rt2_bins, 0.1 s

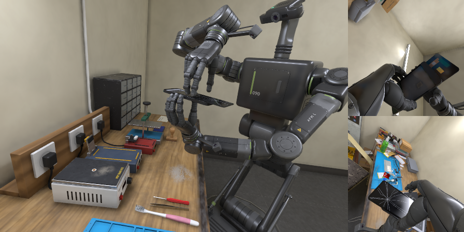R 524 2 357, 1 -4 -100, 98 22 0, 89, tips 15 -6 124, 24 99 125, 6 99 125, -10 40 66, -22 39 59. L 533 -39 325, 0 -2 100, -98 -22 0, 70, tips 15 -4 125, 20 -88 126, 4 -88 126, -13 -88 122, -28 -84 109. Camera 905 341 431, -62 -72 -31, -78 62 9

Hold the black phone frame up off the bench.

0 126 138 129 130 128 128 17 128 128 128 128 128 128 128 128 128 128 128 128 128 128 128 128 128 128 128 128 128 110 128 128 128 128 128 128 128 128 128 128 128 128 128 128 128
